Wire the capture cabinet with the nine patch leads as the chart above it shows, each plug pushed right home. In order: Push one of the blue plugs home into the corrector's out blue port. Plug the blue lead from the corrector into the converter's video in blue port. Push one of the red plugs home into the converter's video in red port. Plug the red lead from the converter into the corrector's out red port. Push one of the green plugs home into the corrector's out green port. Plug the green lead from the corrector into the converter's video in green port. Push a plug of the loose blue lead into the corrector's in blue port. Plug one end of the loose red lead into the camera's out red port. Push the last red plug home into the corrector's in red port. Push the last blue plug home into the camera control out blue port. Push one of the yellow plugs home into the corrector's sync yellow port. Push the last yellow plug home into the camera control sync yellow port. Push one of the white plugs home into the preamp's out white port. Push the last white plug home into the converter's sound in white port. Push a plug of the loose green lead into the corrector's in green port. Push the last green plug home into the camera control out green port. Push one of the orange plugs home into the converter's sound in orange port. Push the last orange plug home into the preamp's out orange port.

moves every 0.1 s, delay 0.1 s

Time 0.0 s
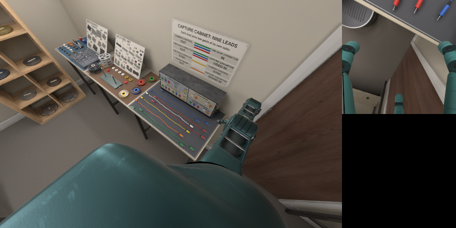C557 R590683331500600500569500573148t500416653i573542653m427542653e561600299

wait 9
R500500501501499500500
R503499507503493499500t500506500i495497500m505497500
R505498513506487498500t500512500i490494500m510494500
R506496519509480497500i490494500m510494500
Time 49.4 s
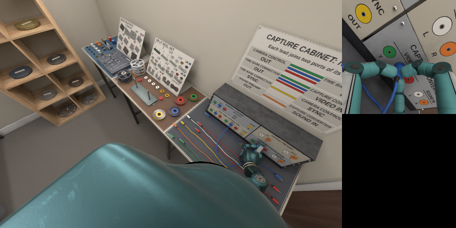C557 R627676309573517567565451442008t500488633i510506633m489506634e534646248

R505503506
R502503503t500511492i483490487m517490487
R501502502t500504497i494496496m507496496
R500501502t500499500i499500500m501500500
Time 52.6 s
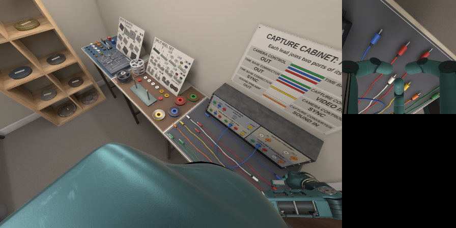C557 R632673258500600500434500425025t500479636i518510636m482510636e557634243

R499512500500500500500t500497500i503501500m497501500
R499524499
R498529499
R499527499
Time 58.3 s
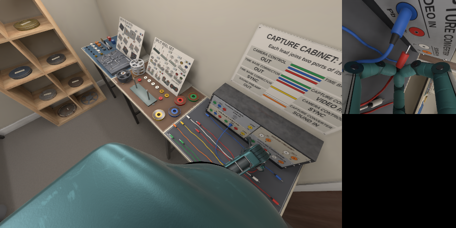C557 R627680287577562485545431443002t500486636i509505635m497502637e533645255

hold
R500500501
R503500504501500499500
R506500507502500499500
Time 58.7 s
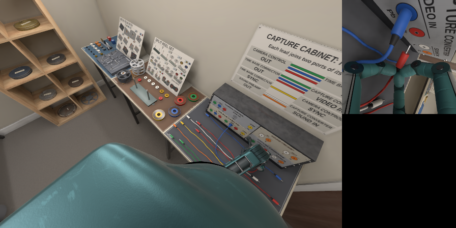C557 R627680287577562485545432442002t500486636i509505635m497502637e534644255

R507499507
R506499506501500500500m507496495
R505500505t500506497i495497497m508495494
R504499505t500507496i494497496m509495493
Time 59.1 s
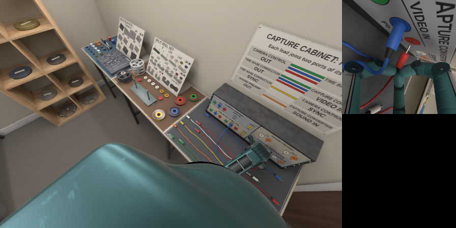C557 R630680290577562487544432441002t500486637i509505635m497502637e536643257

R503499504
R501499503501500500500
R500497503501499499500
R499495503501498498500
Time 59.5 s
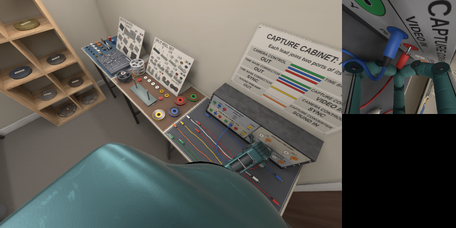C557 R630680291577562487544433441002t500486637i509505635m497502637e536643257

R497495504502497498500
R497494505503496498500
R497493505503495497500
R497493505503495497500
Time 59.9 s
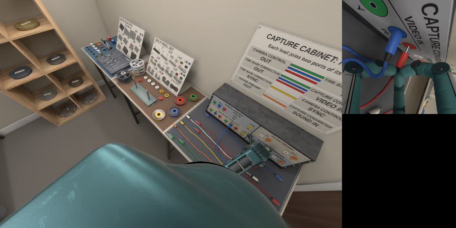C557 R629678293580560494546433442002t500486637i509505635m497502637e534644255

R498493505503496497500
R499493505502496497500
R501495505502497498500
R503497505
